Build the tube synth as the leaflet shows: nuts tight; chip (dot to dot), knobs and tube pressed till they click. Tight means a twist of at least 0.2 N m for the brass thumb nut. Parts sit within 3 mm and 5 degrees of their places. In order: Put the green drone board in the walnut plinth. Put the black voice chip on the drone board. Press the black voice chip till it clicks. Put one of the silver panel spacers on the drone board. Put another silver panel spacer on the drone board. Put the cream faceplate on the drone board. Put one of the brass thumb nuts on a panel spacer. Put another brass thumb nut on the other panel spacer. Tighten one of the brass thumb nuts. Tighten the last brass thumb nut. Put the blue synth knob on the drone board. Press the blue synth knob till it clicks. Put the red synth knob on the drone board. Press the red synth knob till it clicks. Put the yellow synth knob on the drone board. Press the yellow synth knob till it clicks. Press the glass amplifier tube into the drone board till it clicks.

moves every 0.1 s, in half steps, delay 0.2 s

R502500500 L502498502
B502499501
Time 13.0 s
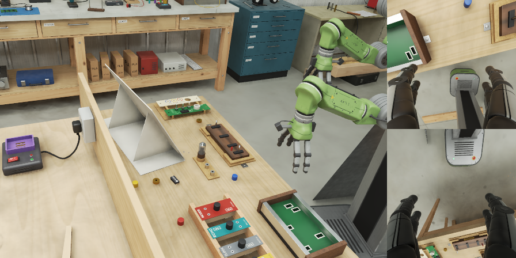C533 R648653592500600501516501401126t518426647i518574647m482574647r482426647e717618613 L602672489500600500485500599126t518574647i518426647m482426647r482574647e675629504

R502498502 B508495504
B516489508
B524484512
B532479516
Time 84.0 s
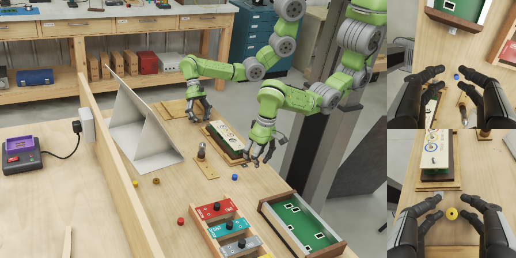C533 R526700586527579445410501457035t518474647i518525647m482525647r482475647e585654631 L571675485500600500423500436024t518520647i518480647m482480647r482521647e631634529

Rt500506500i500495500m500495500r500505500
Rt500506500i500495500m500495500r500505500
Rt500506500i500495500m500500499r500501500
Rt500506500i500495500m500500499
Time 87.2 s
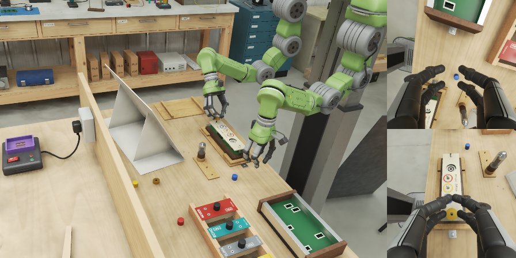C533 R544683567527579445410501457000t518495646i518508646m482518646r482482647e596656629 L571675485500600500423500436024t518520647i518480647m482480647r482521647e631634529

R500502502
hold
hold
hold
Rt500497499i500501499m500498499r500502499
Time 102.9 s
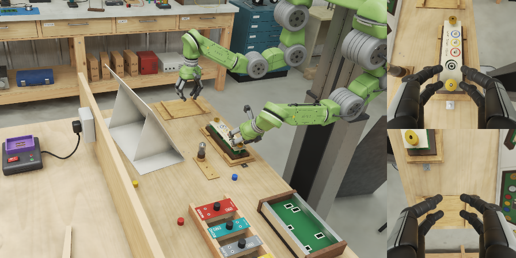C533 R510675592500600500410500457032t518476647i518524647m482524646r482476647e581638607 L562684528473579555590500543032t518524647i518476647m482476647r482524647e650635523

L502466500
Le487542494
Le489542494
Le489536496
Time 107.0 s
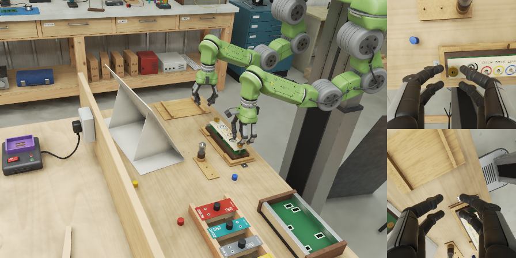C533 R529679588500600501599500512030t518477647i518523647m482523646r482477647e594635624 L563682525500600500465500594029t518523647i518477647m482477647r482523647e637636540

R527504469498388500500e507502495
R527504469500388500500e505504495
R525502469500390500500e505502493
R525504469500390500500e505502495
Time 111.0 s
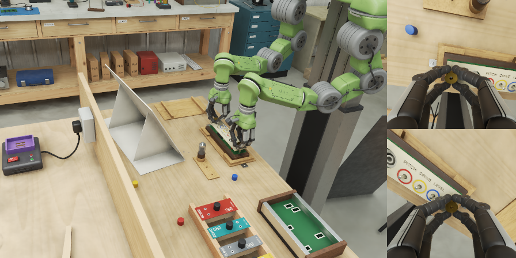C533 R543689569500600500409500542000t518494647i518508647m482508647r482493647e599637621 L563689526500600500446500584000t518507647i518492647m482492647r482508647e638638540

R502500500500616500500t500517491i500476487m500478487r500523487 L500500502500616500500t500478486i500532479m500531480r500469480
R502498500500620500500t500523487i500469480m500469481r500530481 L500498500500620500500t500476485i500535476m500533477r500466477
R502498502502622500500t500525484i500465476m500466477r500534477e498510498 L502498500500620500500t500474483i500538472m500536474r500463473e496524499
R502498502502620500500t500528482i500462472m500462473r500537473 L502498502500620500500t500472481i500542468m500539470r500459469
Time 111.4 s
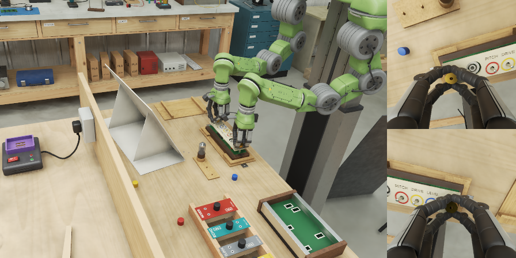C533 R542689569500600500445500583000t519495646i518506646m482506646r482495646e598640621 L563689526500600500498500600000t519504646i518494646m482495645r482506646e637640540

R502498502500620500500t500530479i500458468m500459468r500540469 L502498502500622500500t500469477i500545463m500542465r500457464
R500498500500620500500t500533476i500456463m500456463r500543464 L500498502500622500500
R500498502500620500500 L500498500500620500500
R502498502500620500500 L502498502500620500500
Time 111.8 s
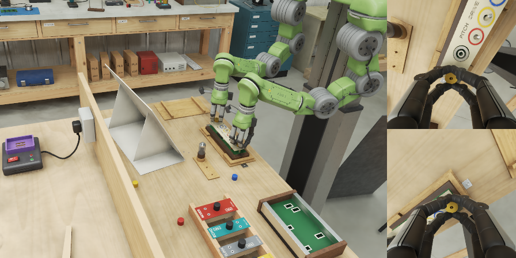C533 R542689570500600500517500598000t519496646i518505646m482506646r482496645e598643620 L563689526500600500567500574000t519503645i518494646m482496645r482505646e636645540

R502498500500620500500 L502498502500620500500t499470478e498504498
R502500500502622500500 L502498502500620500500
R502498500502622500500t499532476e495508495 L502498502500620500500e498500498
R502498500500620500500e498498498 L502498500500622500500t500470478e498498498
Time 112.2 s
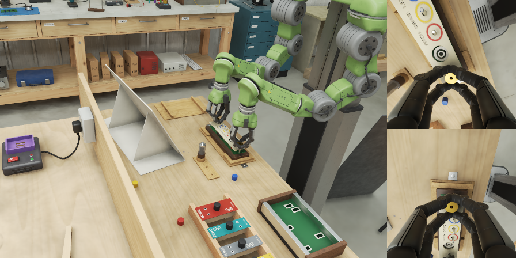C533 R542689570500600500586500550000t519496646i518505646m482506646r482497645e597648620 L563689526500600500600500496000t519503645i518494646m482496645r482505646e636647540

R502500502500620500500 L502498502500620500500
R502500502500620498500e498502498 L502498502500620500500e498500500
R502500500500620498500e498496500 L500498502500620500500
R502500500500620500500e500498500 L500498500500620500500e498500500
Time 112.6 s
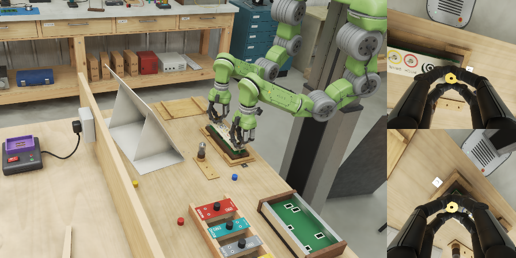C533 R542689570500600500594500466000t519496646i518505646m482506646r482497645e597649619 L563689526500600500561500421000t519503645i518494646m482496645r482505646e636648540

R502498502500620500500e500504498 L502500502500620500500e500498500
R500498500500620500500e498502498 L502500502500620500500e502494500
R500500500500622500500e500498498 L502500502500622500500
R502498502500622500500 L502498502500622500500e500500500
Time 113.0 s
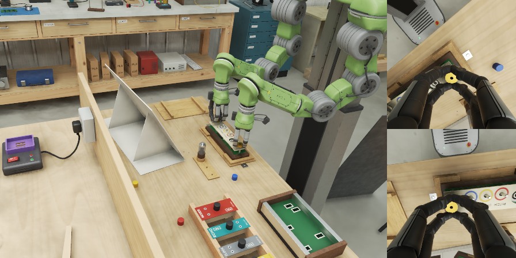C533 R542689570500600500525500403000t519496646i518505646m482506646r482497645e597649619 L563689526500600500469500405000t519503645i518494646m482496645r482505646e636648540

R502498502500620500500e500502500 L502498500498622500500e502498500
R500498500500620500500e500500500 L500500500500620502500e502498500
R500498500500620500500e500496500 L500498502500620502500
R502500500500620500500 L502498502500620500500
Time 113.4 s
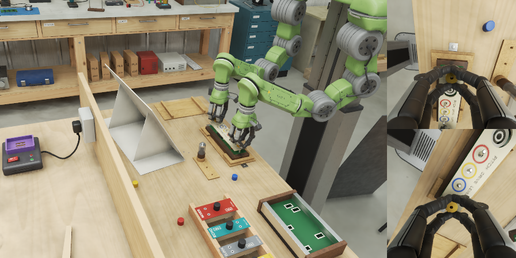C533 R542689570500600500450500413000t519496646i518505646m482506646r482497645e597649619 L563689526501600500412501453000t519503645i518494646m482496645r482505646e636648540

R502500502500622500500 L502500500500620500500
R502498502500614500500 L500500502500612500500
R502498500500572500500 L500498502500572500500
R502498500500528500500 L502498502500528500500
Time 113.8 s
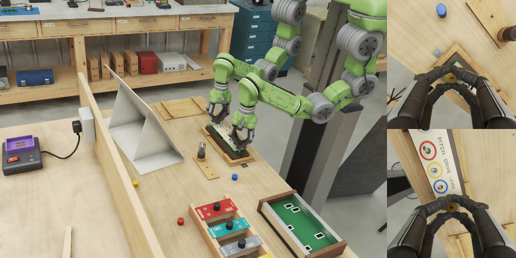C533 R542689570500600500400500492000t519496646i518505646m482506646r482497645e596651619 L563689526500600500411500547000t519503645i518494646m482496645r482505646e635650540

Rt500530479i500458467m500458467r500540468
Rm500458468r500539469 Lt499474482i500541467m500539469r500459468
R502498500500490500500t500527482i500461472m500461472r500536473 L502500500500492500500t499477485i500538472m500536474r500463473
R502498502500450500500t500519488i500471481m500471481r500527482 L502498500500450500500t499485491i500529481m500527483r500472482
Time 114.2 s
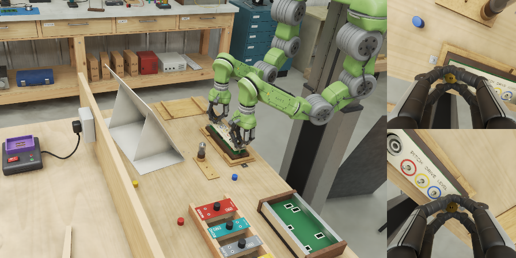C533 R542689570500600500403500525000t519496646i518505646m482506646r482497645e596652618 L563689526500600500431500572000t519501644i518495646m482496645r482505646e634652539

R502498502500406500500t500502496i500491494m500491494r500506495 L502496500500406500500t499500499i500509494m500506496r500492495
R502496500498382500500t500490500i500507500m500507500r500490501e505476505 L502496502498382500500t499512502i500493500m500491501r500508501e502488500
R502496500498376500500t499490501i500509501m500509501r500489501 L502496502498378500500t499511502i500491500m500490501r500510501
R500496502500378500500 L500496502500376500500r500509501
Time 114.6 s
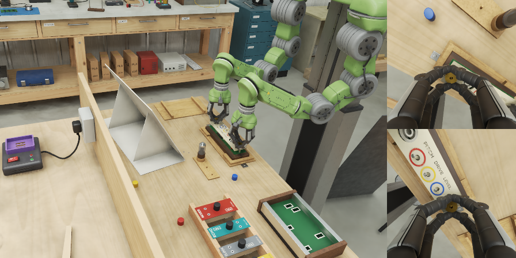C533 R542689570500600501400500491000t519495646i518506646m482506646r482496646e596651619 L563689526500600500411500546000t519504645i518494647m482495646r482505646e635650540

R502498502500378502500i500506501 L502498502500376500500
R502498500500378500500 L502498500500378500500
R502500502500376500500 L502498500500378500500
R500498502500376500500 L502498500500376500500
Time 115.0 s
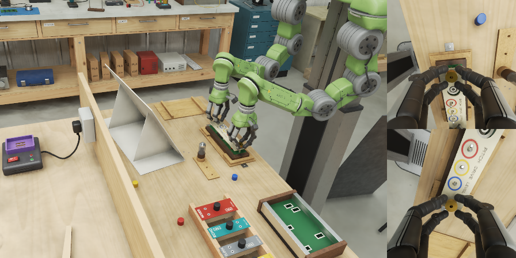C533 R542688570500600500435501424011t518486646i518513647m482514647r482486646e597646620 L563688526500600500405501470012t518514647i518486647m482486647r482514646e636646540

R502498502498378500500 L502498502498378500500
R502498502498378500500 L502500502498378500500
R502498502500378502500 L500500502500378502500
R502498500500378502500 L500498502500378502500
